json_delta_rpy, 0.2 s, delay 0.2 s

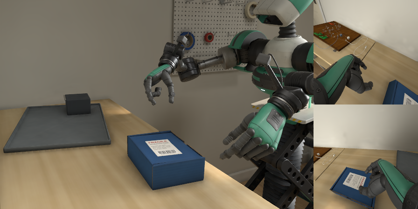R 647 37 194, 7 64 -77, 99 -11 -1, 28, tips 15 18 124, 15 77 125, 7 43 75, -10 40 66, -21 39 59. L 671 370 164, 40 -60 -69, -71 -68 18, 28, tips 15 -17 124, 15 -76 125, 7 -44 74, -10 -40 66, -22 -39 60. Base. Camera 1112 844 430, -47 -85 -26, -88 48 1

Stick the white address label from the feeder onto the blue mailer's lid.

{"left": {"position": {"x": -0.5, "y": -0.6, "z": -0.1}}}
